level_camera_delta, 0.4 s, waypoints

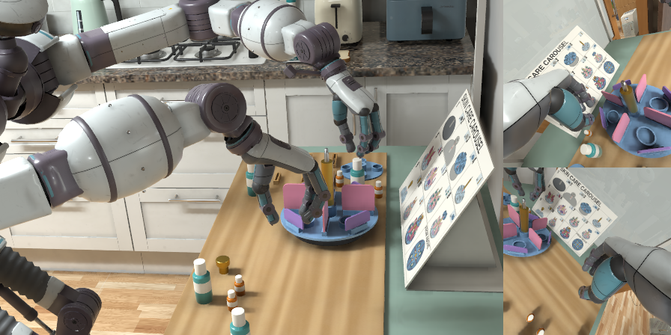R 17 608 1095, -1 100 0, 99 1 14, 38, tips 21 29 153, 34 87 155, 9 87 155. L 187 651 1456, 3 100 -4, -71 5 70, 14, tips 22 -41 153, 34 -75 155, 9 -75 154. Base. Camera 821, -4 42 90, 100 8 0

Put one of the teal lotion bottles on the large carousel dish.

R500499500t500500500i500500500 L506524572501492501501t500500500i500500500m500500500 B500500500
